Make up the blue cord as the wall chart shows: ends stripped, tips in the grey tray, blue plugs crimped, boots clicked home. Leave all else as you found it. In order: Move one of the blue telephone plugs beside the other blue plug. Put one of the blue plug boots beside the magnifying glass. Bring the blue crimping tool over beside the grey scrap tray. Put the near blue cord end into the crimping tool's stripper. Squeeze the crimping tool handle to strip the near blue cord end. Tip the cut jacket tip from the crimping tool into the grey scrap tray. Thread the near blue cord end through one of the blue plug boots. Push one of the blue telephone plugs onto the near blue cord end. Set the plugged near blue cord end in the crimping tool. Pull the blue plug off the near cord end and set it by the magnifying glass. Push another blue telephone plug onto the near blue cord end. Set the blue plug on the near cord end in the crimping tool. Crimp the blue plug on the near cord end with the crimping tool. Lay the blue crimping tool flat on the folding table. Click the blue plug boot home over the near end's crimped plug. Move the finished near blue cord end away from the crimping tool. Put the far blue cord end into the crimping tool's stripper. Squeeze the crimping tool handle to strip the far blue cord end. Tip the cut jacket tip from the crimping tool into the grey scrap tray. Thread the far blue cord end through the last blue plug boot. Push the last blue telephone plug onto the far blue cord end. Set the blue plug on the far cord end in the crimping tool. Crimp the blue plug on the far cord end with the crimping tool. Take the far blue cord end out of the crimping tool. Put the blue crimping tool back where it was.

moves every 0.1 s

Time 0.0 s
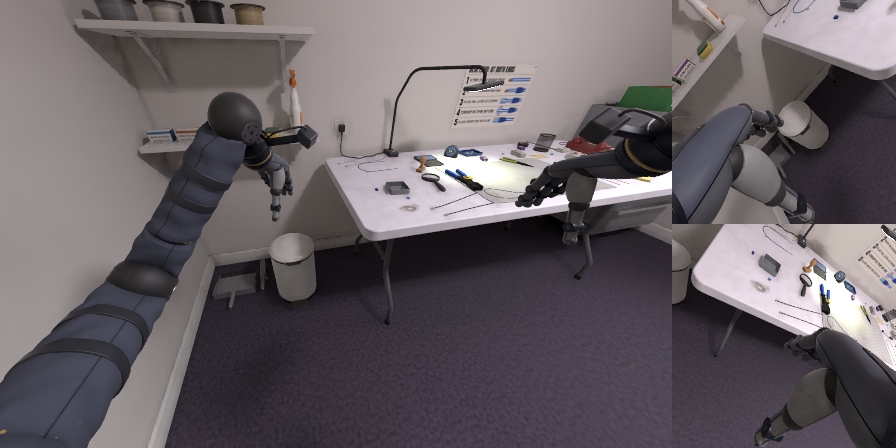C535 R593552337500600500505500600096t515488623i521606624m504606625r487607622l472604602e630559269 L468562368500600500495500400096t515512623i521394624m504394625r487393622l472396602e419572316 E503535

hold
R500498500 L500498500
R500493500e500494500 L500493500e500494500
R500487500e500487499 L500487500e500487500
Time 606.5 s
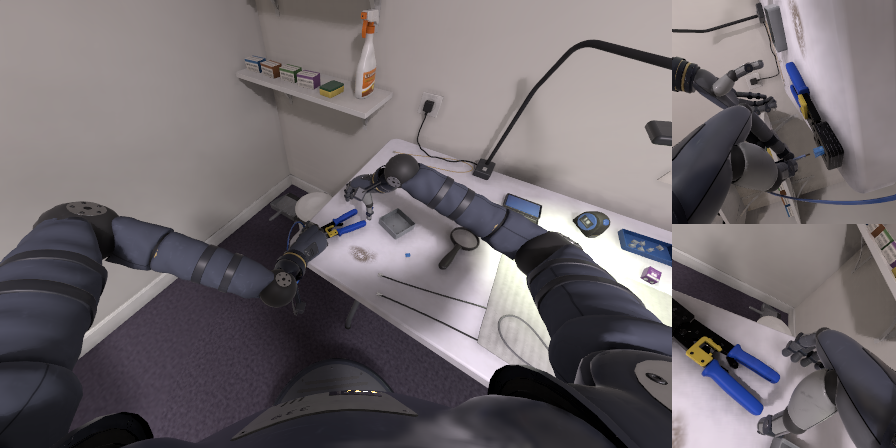C552 R517625371500600500441500581082t515499625i521595625m504596625r488596622l473594607e596588306 L479627348466542584409507459000t516462624i517449625m507455563r490457556l478458550e403568304 E494552

Rt500498500i499503500m500489499r500494500l500501500
Rt500494500i497507500m500464485r500470493l502485503
Rt500491499i495508499m502453462r501450472l505456494
Rt500492498i496506498m502466456r502457453l507446468
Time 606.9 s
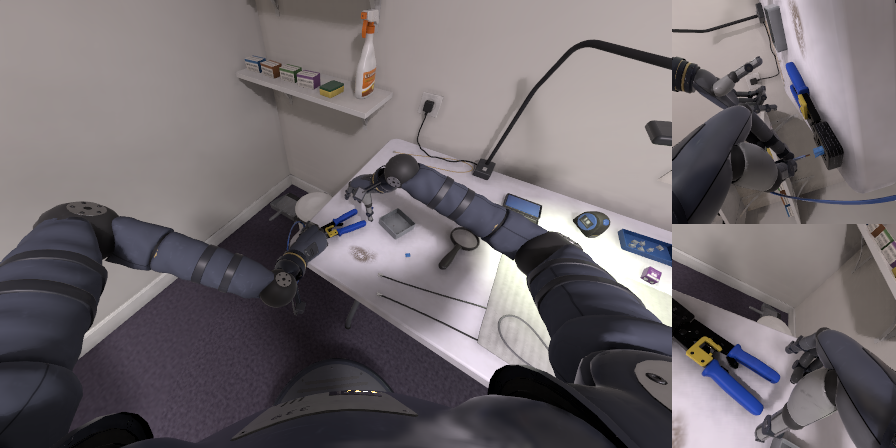C552 R517625371500600500441500581071t515491624i517604624m505550597r489552602l476559606e596588306 L479627348466542584409507459000t516462624i517449625m507455563r490457556l478458550e403568304 E494552

Rm502486468r501478456l504466452
Rr501495479l501491463
Rm500499495r501499495
Rr501500498
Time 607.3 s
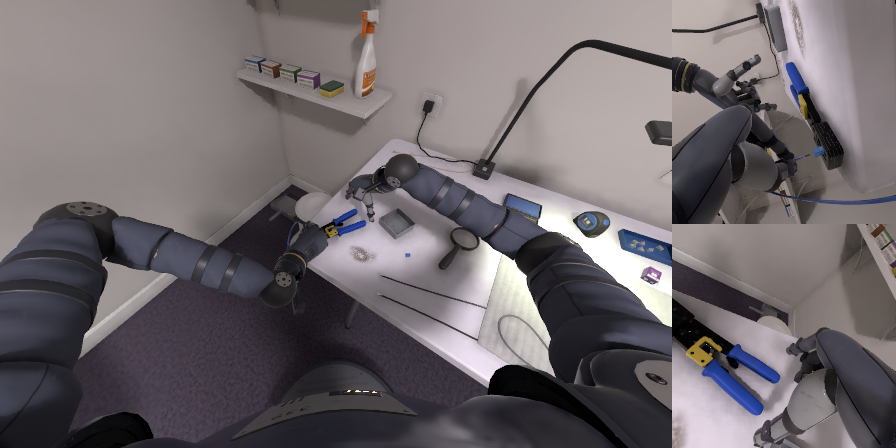C552 R517625371500600500441500581070t515488623i516602625m506543575r490540570l479539561e596588306 L479627348466542584409507459000t516462624i517449625m507455563r490457556l478458550e403568304 E494552

Rr500500498l500500498
Rr500500498
Rr500500498
Rr500500498
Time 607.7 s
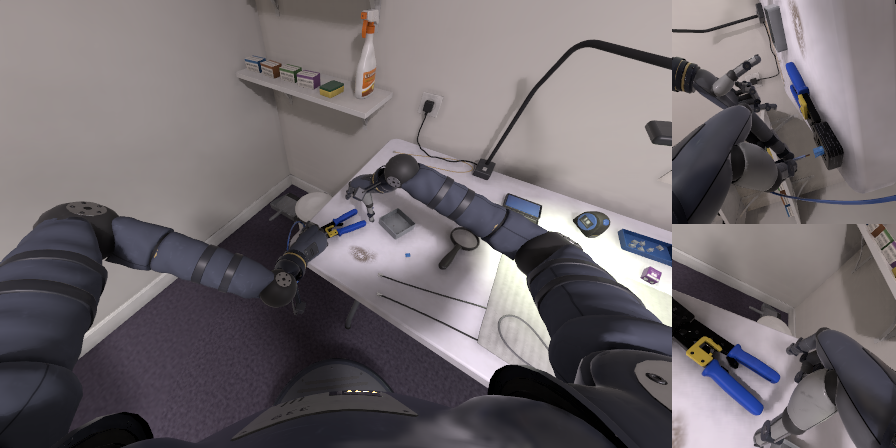C552 R517625371500600500441500581070t515488623i516602625m506543574r490540568l478539560e596588306 L479627348466542584409507459000t516462624i517449625m507455563r490457556l478458550e403568304 E494552

Rr500500498
hold
hold
hold
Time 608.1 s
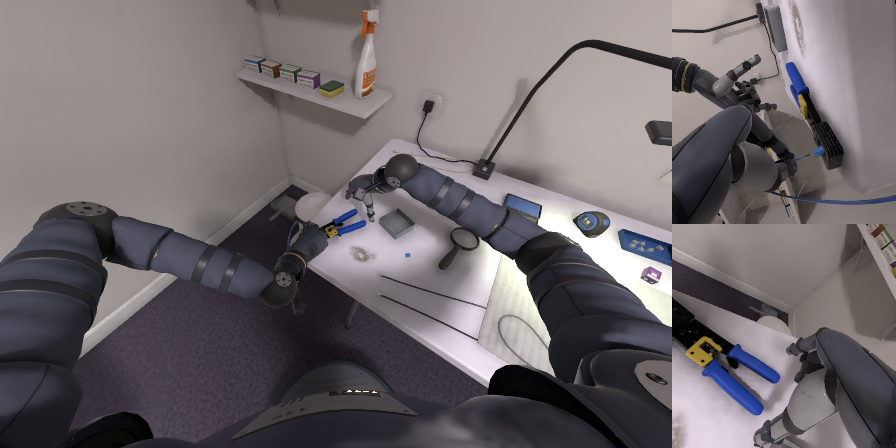C552 R517625371500600500441500581070t515488623i516602625m506543574r490540566l478539560e596588306 L479627348466542584409507459000t516462624i517449625m507455563r490457556l478458550e403568304 E494552

hold
hold
hold
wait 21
R498500500500499500500t500502501i500499500
